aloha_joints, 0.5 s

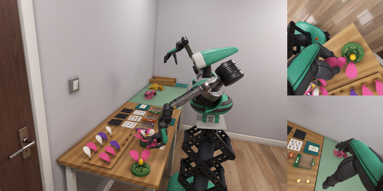R joints 135 79 -70 114 -89 115 -133, 351 -357 482, 1 0 -100, 96 -29 1, 96, tips 15 -12 123, 21 106 124, 4 106 125, -13 107 122, -28 104 102. L joints 32 137 -58 128 123 -40 172, 301 494 144, 74 -2 -67, 67 7 74, 0, tips 15 -40 124, 23 -53 125, 6 -52 125, -10 -42 56, -22 -41 51. Torso joints 251. Base. Camera 111 1362 695, 25 -92 -30, -96 -28 5
[0.557, 2.397, -1.019, 2.238, 2.142, -0.690, 3.003, 0.00, 0.015, -0.040, 0.124, 0.023, -0.053, 0.125, 0.006, -0.052, 0.125, -0.010, -0.042, 0.056, -0.022, -0.041, 0.051, 2.353, 1.383, -1.226, 1.998, -1.558, 2.015, -2.314, 1.00, 0.015, -0.012, 0.123, 0.021, 0.106, 0.124, 0.004, 0.106, 0.125, -0.013, 0.107, 0.122, -0.028, 0.104, 0.102, 0.251, 0.000, 0.000, 0.000]

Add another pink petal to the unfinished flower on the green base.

[0.242, 2.381, -1.020, 2.226, 2.266, -0.379, 3.019, 0.00, 0.016, -0.047, 0.121, 0.022, -0.050, 0.124, 0.006, -0.049, 0.124, -0.010, -0.042, 0.056, -0.021, -0.041, 0.052, 2.351, 1.387, -1.227, 1.998, -1.559, 2.012, -2.318, 1.00, 0.015, -0.012, 0.123, 0.021, 0.106, 0.124, 0.004, 0.106, 0.125, -0.013, 0.107, 0.122, -0.028, 0.104, 0.102, 0.252, 0.000, 0.000, 0.000]
